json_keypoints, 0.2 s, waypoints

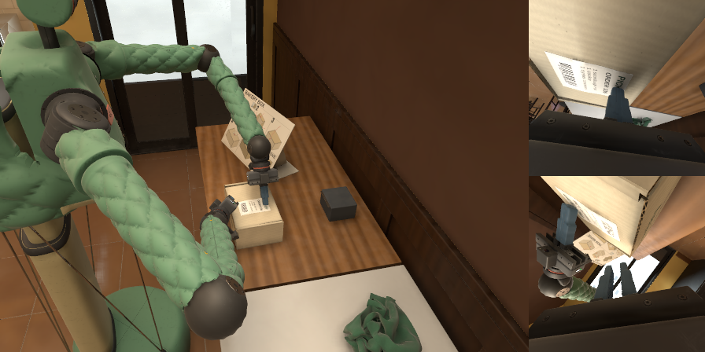R 484 -129 955, 49 81 -33, -66 9 -74, 13. L 622 -142 920, -7 -49 -87, 99 -13 0, 0. Base. Camera 199 -1155 1895, 30 73 -61, 93 -37 1
{"right": {"points": [425.8, -225.7, 995.6, 495.3, -130.4, 967.8, 473.2, -127.4, 943.0]}, "left": {"points": [629.9, -82.3, 1024.4, 631.8, -142.9, 920.4, 612.0, -140.2, 920.4]}, "base": [0.0, 0.0, 0.000]}

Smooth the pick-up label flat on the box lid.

{"right": {"points": [394.9, -218.5, 990.2, 468.9, -126.4, 963.1, 448.0, -123.3, 937.3]}, "left": {"points": [629.8, -83.1, 1020.4, 631.7, -143.4, 916.2, 611.9, -140.8, 916.2]}}
